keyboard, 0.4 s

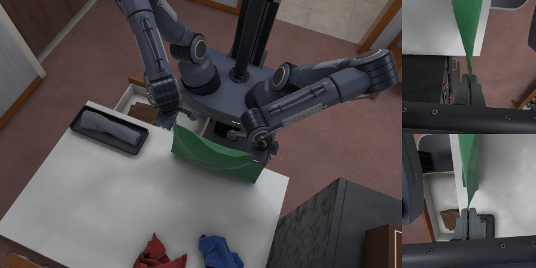R -58 856 499, 5 99 12, -37 13 -92, 2. L 256 857 374, 37 93 -1, 36 -13 93, 2. Base. Camera 1940, 4 88 47, 100 -5 0

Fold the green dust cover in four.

R> a14 f31 s36 i2 l1 x2 L> a14 f31 s36 i2 l1 x2
